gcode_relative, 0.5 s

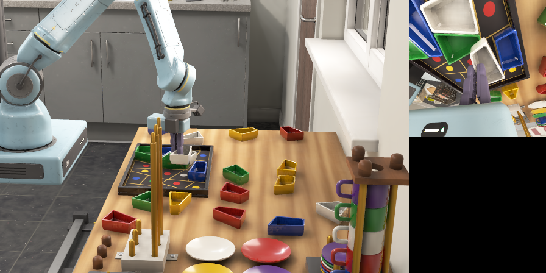R 483 -77 70, 2 -1 -100, 94 -34 2, 3. Base. Camera 633 -1724 678, -5 94 -33, 100 5 1

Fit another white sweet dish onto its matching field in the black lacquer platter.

G91 G1 X-1.4 Y-15.4 Z-2.8 A0.1 B0.0 C-6.3 S0.0
